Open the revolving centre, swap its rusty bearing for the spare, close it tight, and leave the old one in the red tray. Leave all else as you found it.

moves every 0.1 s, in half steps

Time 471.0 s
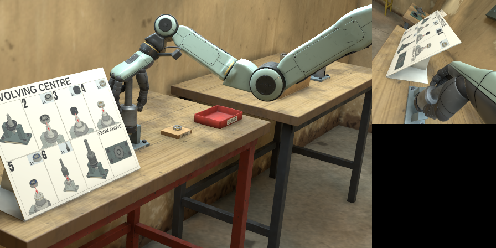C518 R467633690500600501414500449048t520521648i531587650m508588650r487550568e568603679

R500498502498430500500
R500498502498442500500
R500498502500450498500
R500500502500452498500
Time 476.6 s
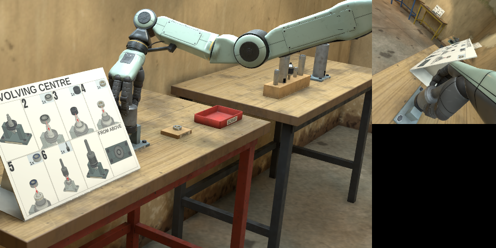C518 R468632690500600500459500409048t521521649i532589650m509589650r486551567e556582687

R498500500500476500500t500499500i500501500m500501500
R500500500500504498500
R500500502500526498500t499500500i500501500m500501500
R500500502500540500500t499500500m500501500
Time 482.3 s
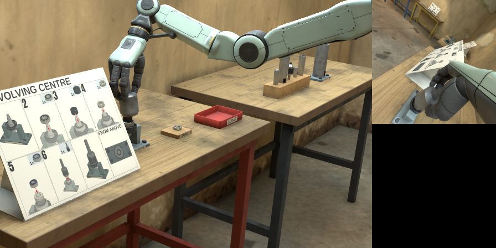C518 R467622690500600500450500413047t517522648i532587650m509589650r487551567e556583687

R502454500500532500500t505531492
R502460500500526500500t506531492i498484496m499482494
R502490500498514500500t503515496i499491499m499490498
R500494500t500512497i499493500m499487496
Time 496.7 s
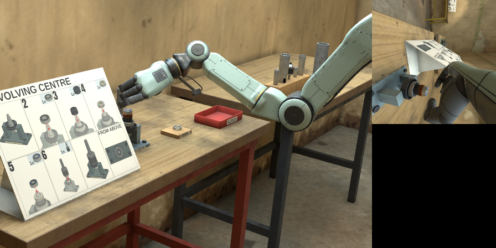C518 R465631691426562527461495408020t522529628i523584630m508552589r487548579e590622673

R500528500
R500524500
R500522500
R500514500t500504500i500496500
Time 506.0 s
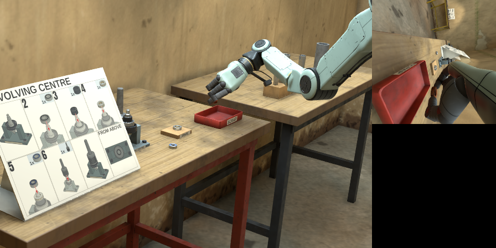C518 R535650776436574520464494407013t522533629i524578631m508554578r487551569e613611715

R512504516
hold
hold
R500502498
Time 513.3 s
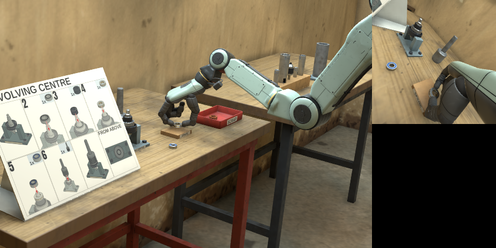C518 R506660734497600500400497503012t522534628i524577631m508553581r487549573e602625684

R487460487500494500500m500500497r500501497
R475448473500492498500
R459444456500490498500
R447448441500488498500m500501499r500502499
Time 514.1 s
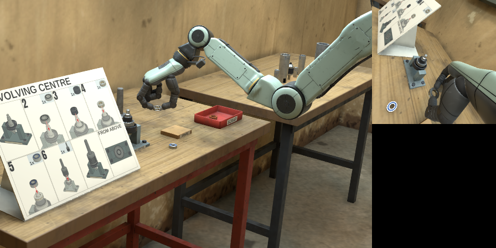C518 R487640713499600500401499486013t522534629i523577631m508554578r487551569e586617683

R436462431500486500500
R438466431500486498500
R441470434498486499500
R447478441498486500500
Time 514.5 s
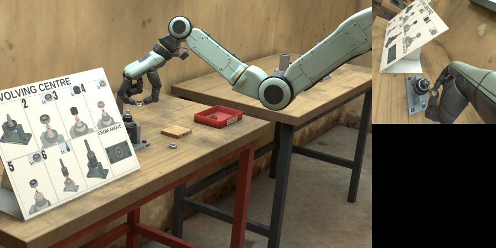C518 R475633699500600500403500477013t522534629i523577631m508554578r487551569e574609680

R461492456500490500500
R477504473500492502500
R489504488
hold
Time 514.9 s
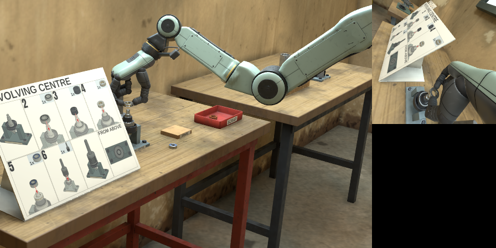C518 R467632691500600500405500470013t522534629i523577631m508554578r487551569e570606677

hold
hold
R500508500
R500514502
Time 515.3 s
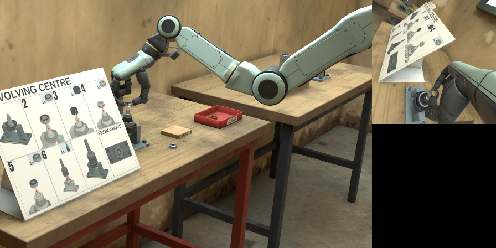C518 R467633691500600500405500470013t522534629i523577631m508554578r487551569e570606677

R502516501
R500516500
R500516500
R500516500
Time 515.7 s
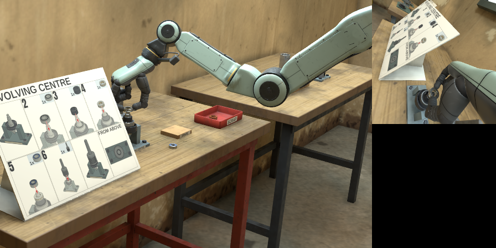C518 R467636691500600500405500470013t522534629i523577631m508554578r487551569e571607677

R500516500
R500516500
R502514500
R502512500t500501499i500496498
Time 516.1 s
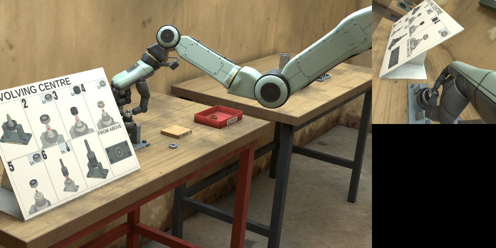C518 R467639691500600500405500470013t522534629i523577631m508554578r487551569e572608677

R500506500t500501500i500499500
R500502500500498500500t500499500i500501500
hold
Rt500499500i500501500
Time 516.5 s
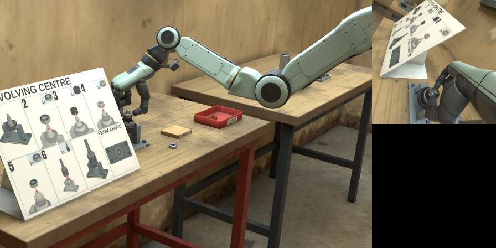C518 R467640691500600500405500469015t523533629i523579631m508554578r487551569e572608677

Rt500499500i500501500
Rt500496501i500503500
Rt500493500i499507500m500499503r500499503
Ri499506500m500499507r500498506
Rt500499500i500503500m500499509r500499506
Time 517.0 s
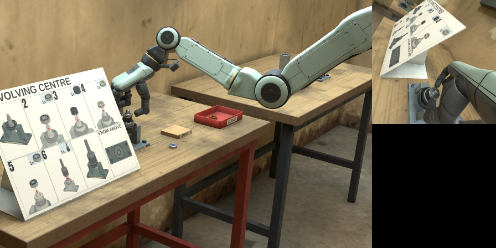C518 R467641691500600500405500469024t522526629i522585631m508553581r487550572e572608677

R500492500t500501500m500500507r500499506
R500480500m500500505r500499505
R502464500500504500500
R504454501500508498500i500499500m500500502
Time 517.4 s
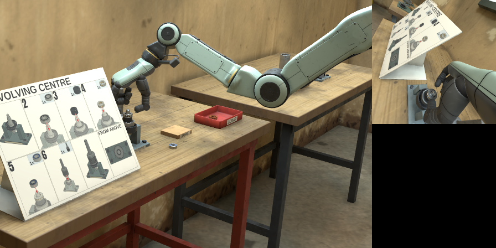C518 R467636691500600500405500470023t522527629i523585631m508552589r487549579e571607677

R513454503500516500500t500501499i500498499
R526462506500524500500t500504499i500496498m500500498r500500498
R537478508500530498500t500501500i500499500m500500501r500500501
R542494511500532498500m500500501r500500501
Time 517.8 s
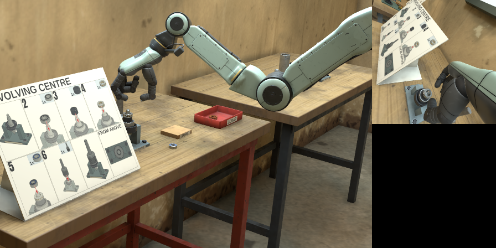C518 R471629692500600500401500484019t522529628i523583630m508553588r487549578e574610676

R546512510500534500500
R548524511502534500500
R550530513501534498500
R550534513500534498500
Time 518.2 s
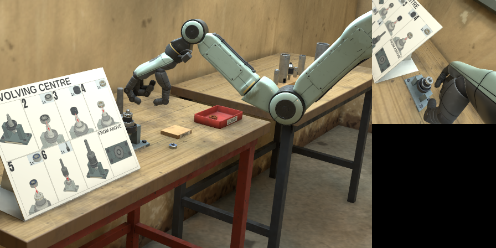C518 R483632695500600500401500513020t522529629i523583631m508553590r487549580e584619671

R550538513500534498500
R550540513501534498500
R550542511502534500500
R548544511500534500500
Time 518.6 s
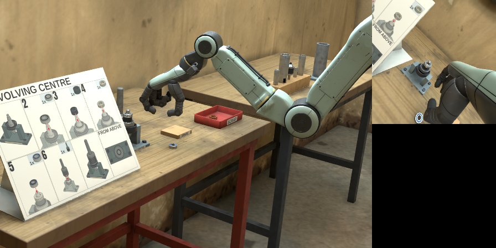C518 R494641697499600500408500538020t522529629i523583631m508553590r487549580e595626667

R544548510500532498500
R537552510501532498500
R526550506502528500500
R515542503500520500500
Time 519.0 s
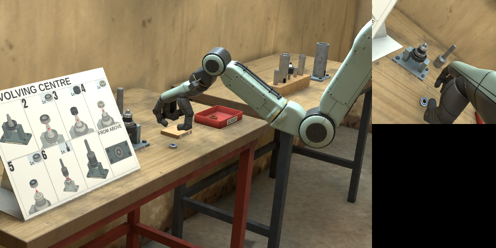C518 R502652699500600500419500559020t522529629i523583631m508553590r487549580e604631663

R506526501500510500500
hold
R500502500
hold
hold
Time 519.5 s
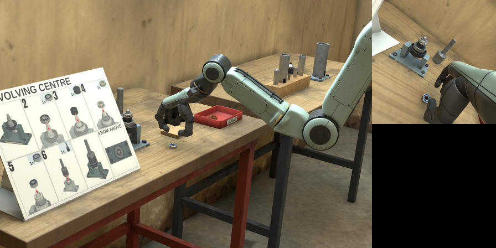C518 R503655700500600500422500563020t522529629i523583631m508553590r487549580e606631662

R500506498
R500518498502500501500
R500530498
R501540498503500503500
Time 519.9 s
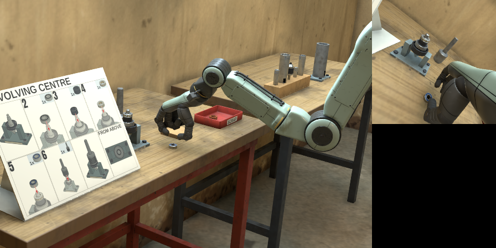C518 R503658699499600501422499563020t522529629i523583631m508553590r487549580e607632661

R502540500
R500530500
R500520500500502500500
R500514500i500499500
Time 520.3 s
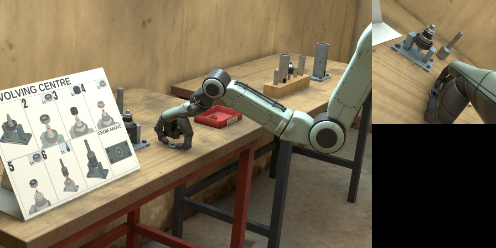C518 R503666699498600502422497563020t522529629i523583631m508553590r487549580e610633660

R500510500t500504500i500496500
Rt500505500i500495500
Ri500495500
Ri501495500
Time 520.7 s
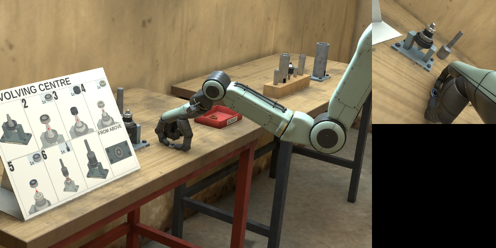C518 R503666699498600502423497563014t522532628i523579630m508553590r487549580e610633660

Rt500502500i501495500
Rt500502500i501495500
Rt500498500i499500500
Rt500501499i500499499m500500498r500500499
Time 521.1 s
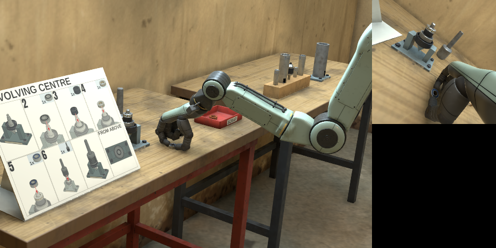C518 R503666699498600502423497563011t522533628i524575630m508553590r487549580e610633660

Rt500502499i500498499m500499496r500500496
R502500500
R502494500t500503500i500497500m500500496r500500496
R500488500m500500496r500500497
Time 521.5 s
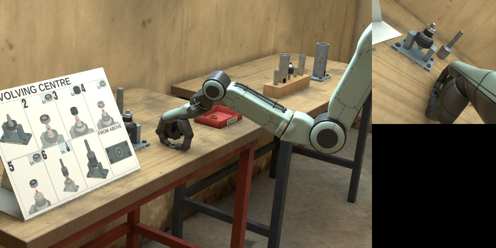C518 R503666699498600502423497563010t522534628i524576630m508552586r487549576e610633660

R498482500i500496499m500500496r500500497
R500478500500498500500t500503499i501495498m500500496r500500497
R500472500500496500500m500500496r500501497
R494458499500490500500
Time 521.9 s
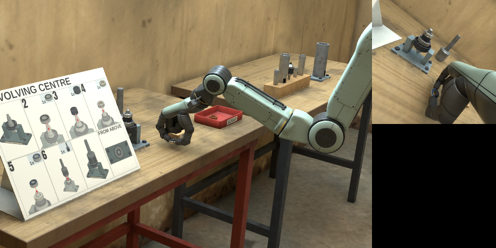C518 R503662699498600502422497562010t522535629i524575631m508552580r487549572e609633661

R485440497500482500500m500501498r500501498
R474430494500476498500
R463430492500470498500m500501499r499501498
R454436490500466498500
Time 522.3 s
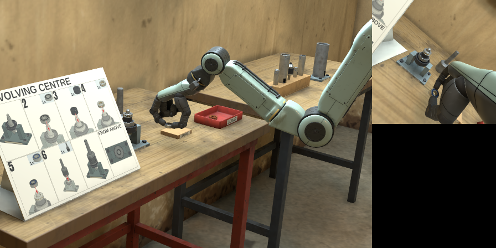C518 R498647698498600502412497547010t522535629i524575631m508553578r487550570e601629664

R450446489500466498500
R448452488500464498500
R446458488500464498500
R446462488498466500500
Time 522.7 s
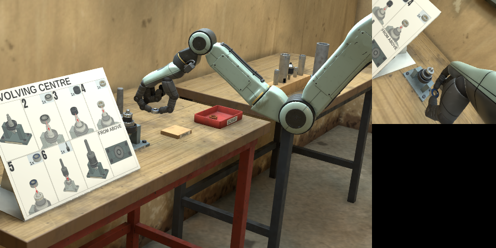C518 R486637695500600501402499522010t522535629i524575631m508553578r486551569e588622669

R448464488498466500500
R450468489498466500500
R452472489500466500500
R454482490500466500500
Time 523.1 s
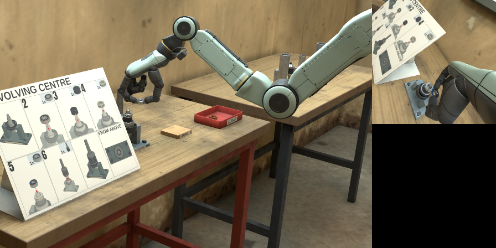C518 R476630693500600501400500499010t522535629i524575631m508553578r486551569e576613674

R456494490498466500500
R468508493498470500500
R481520496498476500500
R491520498500486502500
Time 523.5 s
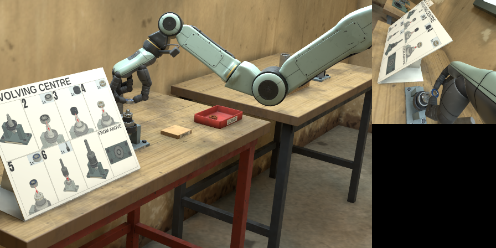C518 R468630691501600500403501474010t522535629i524575631m508553578r486551569e570606677

R498510499
hold
R500500500498500500500
hold
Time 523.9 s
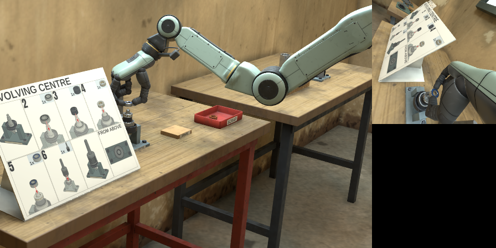C518 R467632691500600500405500470010t522535629i524575631m508553578r486551569e570606677

hold
R502504500
R502510500
R500514500
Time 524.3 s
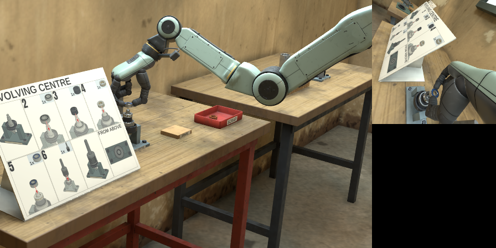C518 R467633691500600500405500470010t522535629i524575631m508553578r486551569e570606677

R500514500
R500514500
R500514500
R500514500
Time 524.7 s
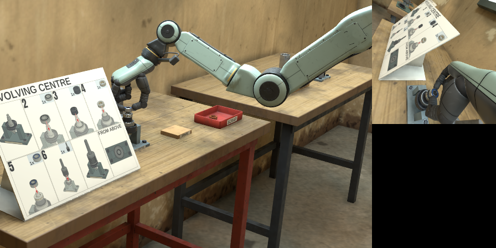C518 R467636691500600500405500470010t522535629i524575630m508553578r486551569e571607677

R500512500
R500508500t500501499i500498499
R500504500500498500500t500499500i500500501
Ri500501500
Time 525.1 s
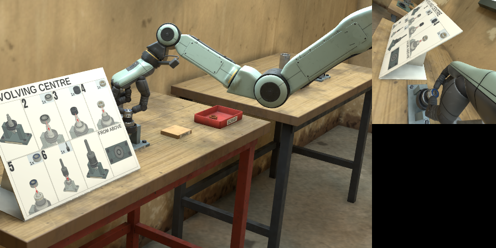C518 R467638691500600500405500469011t522535629i524576631m508553578r486551569e571607677

Rt500499500
Rt500499500i500501499
Rt500498500i500502500
Rt500493502i499506500m500500501r500500501
Rt500491502i499510500m500499506r500498505
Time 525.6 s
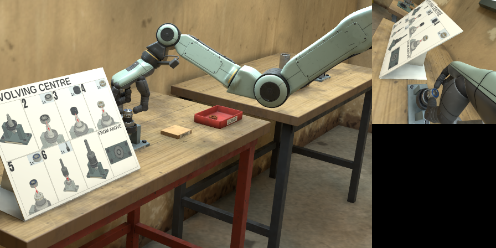C518 R467638691500600500405500469018t522529630i523580631m508553579r486551569e571607677

Rt500491501i499510500m500499508r501498507
R500496500t500496499m500500507r501498508
R500484500m500500505
R500470500t500501499m500500504r500500503
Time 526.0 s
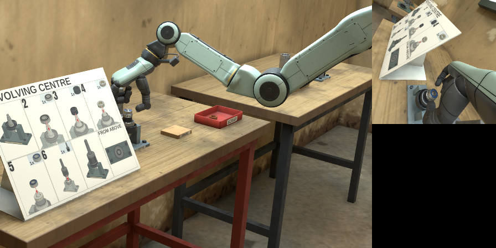C518 R467636691500600500405500469028t522523630i522589631m508552587r487548578e571607677

R499458504r500500502
R498454509
R497458513
R497470513
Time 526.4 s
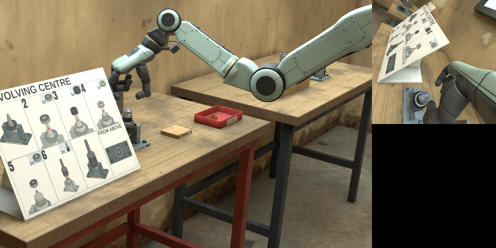C518 R467628693500600500405500469027t522524629i522589631m508552589r487548580e568604679

R496484509
hold
hold
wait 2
Rt500497505i499505507m500500506
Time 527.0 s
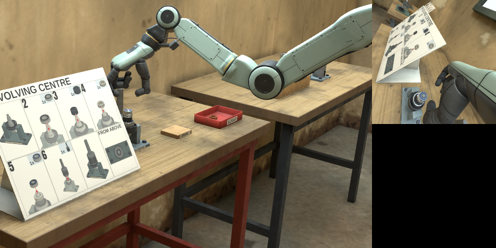C518 R466626694500600500405500469028t522524629i522589631m508552590r487548580e567602680

Rt500487515i501517517m499504526
Rt501474519i504529518m498531551
Rt499469512i506528509m500560552
Rt498478504i506514503m501568532
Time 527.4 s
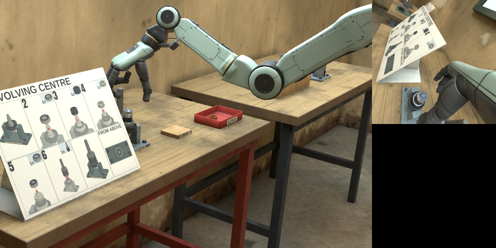C518 R466626694500600500405500469094t522495649i526621649m506594648r487548580e567602680

Rt497490500i505503501m502539509
Rt498495499i503503500m501520499
Rm501507499
R501498504t500502501i501499500m501498500
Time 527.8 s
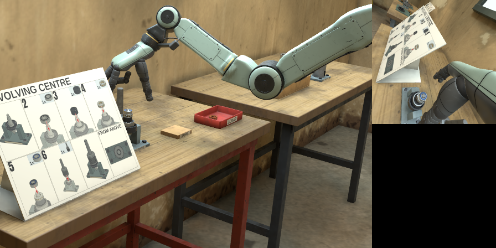C518 R466626694500600500405500469115t520487648i530624650m508625650r487548580e567602680

R497496515500502500500t500507501i501495500m500491500
R492494529500504500500t500510501i500492500m500488500
R487490548500508500500t500511501i500493499m500489500
R485488567500512500500t500508500m500489500
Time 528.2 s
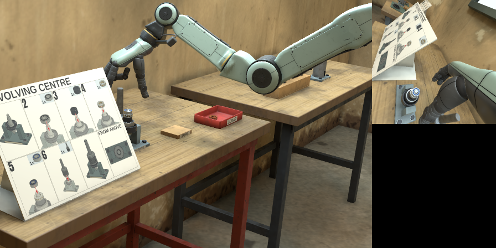C518 R464624702500600500404500474093t520500651i530612651m508611650r487548580e566599683

R482484580500514500500t500506499i500495499m500489500
R479482585500514500500t500503498i500493499m500495500
R480482581500512502500t500506500i500491500m500495500
R484486570502510501500t500508500i500496500
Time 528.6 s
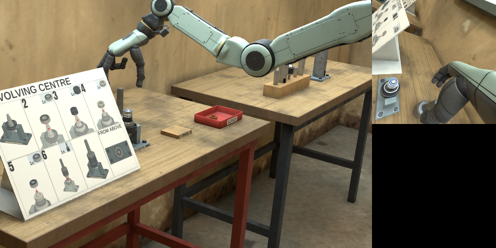C518 R460621720501600499401500483078t520506649i530603650m508602650r487548580e562589691

R488490552502508501500t500504500i500496500m500497500
R491492531500506502500t500503500i500497500
R497496513t500503500
R499498504i500499500m500498500
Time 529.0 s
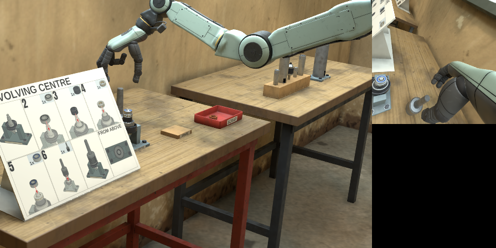C518 R459619726500600499401500487070t520511649i530600650m508600650r487548580e561584695

Rt500509500i500496500m500495499r500501497
Rt500501500i500499500m500500499r500501500
R500504498t500503500i500498500m500498500
R500514498t500499500m500501501r500500502
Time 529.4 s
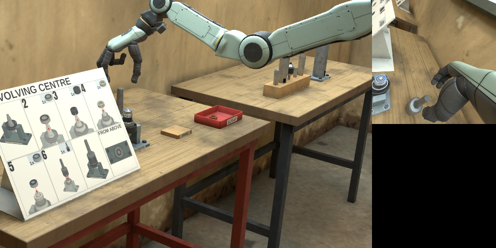C518 R459620726500600500401500487064t520515649i530598650m508598649r487549579e561584695

R500530498502500500500
R500554498
R500572498
R500582500
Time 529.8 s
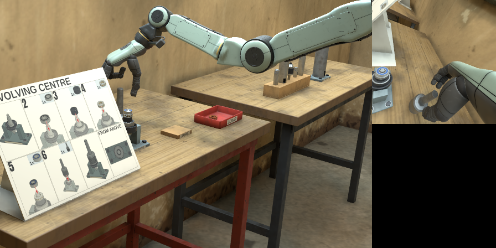C518 R458633726500600500401500486064t520515649i530598650m508598650r487549580e562587694

R500584500
R500576500
R500560500t500502500i500498500m500497500
R500542500t500504500i500495500m500495500
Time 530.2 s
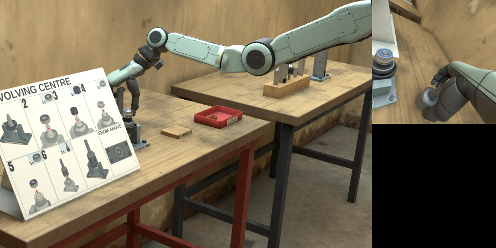C518 R458647726501600500401501486064t520515649i530597650m508597650r487549580e563589694

R502530500m500495500
R502514500t499504500i501495500m500494500
R500504500t499504500i501495500m500494500
Rt500504500i500495500m500494500
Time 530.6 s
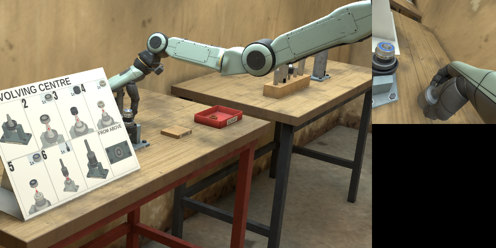C518 R458651726500600501401500487051t519519649i531590650m508590650r487549580e563589693

Rt500499500i500495500m500499500
Rt500506499i499497500m500497499r500500499
Rt501516497i499493498m500492497r500500497
Rt502526495i499489498m500488496r500500496
Rt502526494i499488497m500487496
R500496500t502526494i499487497m499486496r500500497
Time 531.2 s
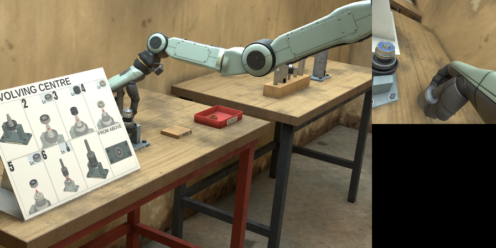C518 R458651726500600501401500487048t520522649i531589650m508589650r487549576e563590693

R500486500r500500497
R500474500r500500497
R498452500500496502500m500486496r500500497
R500430498500490502500i498487498r500501497
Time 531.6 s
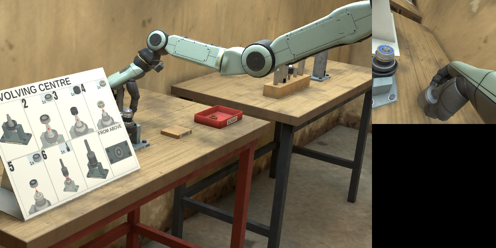C518 R458648726500600500401500485048t520522649i531588650m508589650r487549573e563590693

R504406489500484500500
R507400480500476500500r500501497
R509408467500470500500
R512426456498468499500t501526494r500501498
